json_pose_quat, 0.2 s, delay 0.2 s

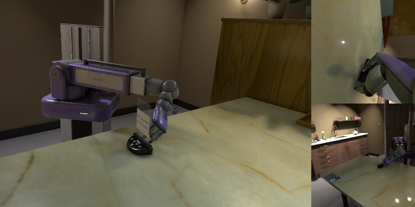R 337 437 20, 17 -63 -76, 91 39 -12, 16, tips 15 23 122, 15 72 123, 6 36 86, -9 31 78, -18 32 70. Camera 1174 510 443, -95 -6 -31, -8 99 7
{"arm": {"position": [0.337, 0.437, 0.020], "rotation": [0.254, 0.498, 0.795, -0.237], "gripper": 0.016, "thumb": [0.015, 0.023, 0.122], "index": [0.015, 0.072, 0.123], "middle": [0.006, 0.036, 0.086], "ring": [-0.009, 0.031, 0.078], "little": [-0.018, 0.032, 0.070]}}

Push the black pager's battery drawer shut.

{"arm": {"position": [0.331, 0.446, 0.027], "rotation": [0.254, 0.498, 0.794, -0.237], "gripper": 0.025, "thumb": [0.015, 0.015, 0.122], "index": [0.015, 0.080, 0.123], "ring": [-0.009, 0.031, 0.077], "little": [-0.018, 0.033, 0.071]}}
